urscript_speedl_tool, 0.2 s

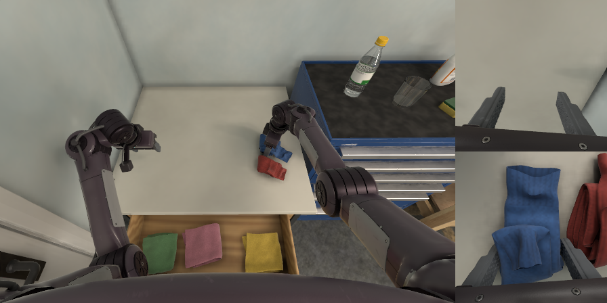R 173 704 525, -8 100 5, -44 2 -90, 74. L -271 578 422, 0 93 37, -100 0 0, 66. Base. Head 0 54. Camera 1519, 0 82 58, 100 0 0

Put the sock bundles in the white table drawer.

speedl(in_tool([-0.003, 0.002, 0.001, 0.02, -0.01, 0.00]), a=5) # right
rq_move(90) # right
speedl(in_tool([0.000, 0.000, 0.000, 0.00, 0.00, 0.00]), a=5) # left
rq_move(103) # left
set_base([0.000, 0.000, 0.00])
set_head([0.00, 0.00])
